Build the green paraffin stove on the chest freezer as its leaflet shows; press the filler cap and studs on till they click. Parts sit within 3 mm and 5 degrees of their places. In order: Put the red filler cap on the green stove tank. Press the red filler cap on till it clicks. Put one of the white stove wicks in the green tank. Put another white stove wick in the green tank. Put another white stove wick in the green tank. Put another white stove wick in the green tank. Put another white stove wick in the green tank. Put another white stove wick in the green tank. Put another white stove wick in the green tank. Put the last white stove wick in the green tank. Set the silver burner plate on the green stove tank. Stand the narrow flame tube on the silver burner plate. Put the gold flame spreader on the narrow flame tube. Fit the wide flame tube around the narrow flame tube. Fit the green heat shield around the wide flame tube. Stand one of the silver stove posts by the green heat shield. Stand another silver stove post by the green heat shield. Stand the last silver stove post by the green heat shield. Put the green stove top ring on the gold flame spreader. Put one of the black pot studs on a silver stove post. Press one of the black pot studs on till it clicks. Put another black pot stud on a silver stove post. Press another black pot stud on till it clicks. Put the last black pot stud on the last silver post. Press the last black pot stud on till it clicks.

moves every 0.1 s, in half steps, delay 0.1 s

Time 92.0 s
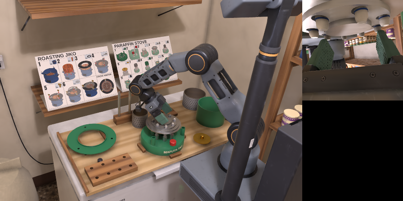C531 R529688529568572484524498597080e554604499

R469486534506518520500
R463506540508520524500
R465516538508520524500
R467514535509518522500
R470514532509516519500
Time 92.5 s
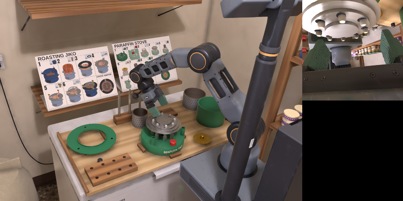C531 R520687538550584479540499592094e555606504

R470514532509516519500
R470518532509516519500
R470522532511516521500
R465528538514518521500
R459532544516522523500
